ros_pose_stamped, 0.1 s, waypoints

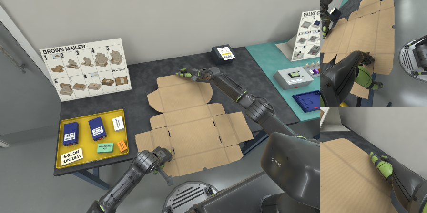R 722 -198 10, 16 28 -95, 98 9 19, 0, tips 64 96 80, 23 81 105, 5 84 111, -13 78 106, -32 69 91. L 300 141 20, -7 16 -98, -40 90 18, 74, tips 15 -2 125, 21 -92 126, 4 -91 125, -12 -93 122, -28 -92 108. Base. Camera 109 227 848, 50 -21 -84, -40 -92 -1
right_pose: {position: {x: 0.7216, y: -0.1982, z: 0.0100}, orientation: {x: -0.655, y: -0.738, z: -0.160, w: 0.032}}
right_gripper: {position: 0.0000}
right_thumb: {thumb_x: 0.0640, thumb_y: 0.0956, thumb_z: 0.0801}
right_index: {index_x: 0.0230, index_y: 0.0808, index_z: 0.1051}
right_middle: {middle_x: 0.0048, middle_y: 0.0845, middle_z: 0.1114}
right_ring: {ring_x: -0.0135, ring_y: 0.0782, ring_z: 0.1058}
right_little: {little_x: -0.0319, little_y: 0.0688, little_z: 0.0910}
left_pose: {position: {x: 0.2998, y: 0.1414, z: 0.0197}, orientation: {x: 0.207, y: -0.974, z: -0.087, w: 0.017}}
left_gripper: {position: 0.0744}
left_thumb: {thumb_x: 0.0151, thumb_y: -0.0023, thumb_z: 0.1248}
left_index: {index_x: 0.0210, index_y: -0.0920, index_z: 0.1255}
left_middle: {middle_x: 0.0036, middle_y: -0.0915, middle_z: 0.1252}
left_ring: {ring_x: -0.0124, ring_y: -0.0926, ring_z: 0.1218}
left_little: {little_x: -0.0276, little_y: -0.0924, little_z: 0.1081}
base: {forward: 0.0000, left: 0.0000, turn_left: 0.000}

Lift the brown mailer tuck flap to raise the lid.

right_pose: {position: {x: 0.7104, y: -0.1976, z: 0.0277}, orientation: {x: -0.669, y: -0.731, z: -0.085, w: 0.099}}
right_thumb: {thumb_x: 0.0643, thumb_y: 0.0966, thumb_z: 0.0786}
right_index: {index_x: 0.0231, index_y: 0.0808, index_z: 0.1051}
right_middle: {middle_x: 0.0048, middle_y: 0.0843, middle_z: 0.1113}
right_ring: {ring_x: -0.0135, ring_y: 0.0781, ring_z: 0.1058}
right_little: {little_x: -0.0320, little_y: 0.0688, little_z: 0.0909}
left_pose: {position: {x: 0.2998, y: 0.1429, z: 0.0177}, orientation: {x: 0.209, y: -0.974, z: -0.087, w: 0.023}}
left_gripper: {position: 0.0755}
left_thumb: {thumb_x: 0.0152, thumb_y: -0.0021, thumb_z: 0.1248}
left_index: {index_x: 0.0210, index_y: -0.0922, index_z: 0.1255}
left_middle: {middle_x: 0.0047, middle_y: -0.0936, middle_z: 0.1262}
left_ring: {ring_x: -0.0125, ring_y: -0.0924, ring_z: 0.1218}
left_little: {little_x: -0.0277, little_y: -0.0943, little_z: 0.1073}
base: {forward: 0.0005, left: 0.0003, turn_left: 0.000}
